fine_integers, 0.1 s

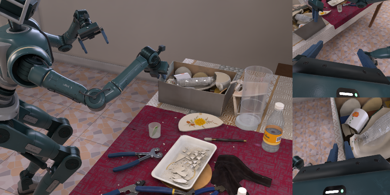R 636 -261 106, 45 41 -79, 74 -67 7, 21. L 391 26 186, 16 -83 -54, -95 3 -32, 110. Camera 47 -1662 912, 29 80 -52, 94 -35 0
63619,-26064,10604,-25446,-11659,-9144,2148,39065,2617,18646,15242,-18755,11596,11000

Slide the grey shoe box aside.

63622,-26064,10505,-25446,-11659,-9144,2673,39085,2610,18633,15246,-18753,11591,11000
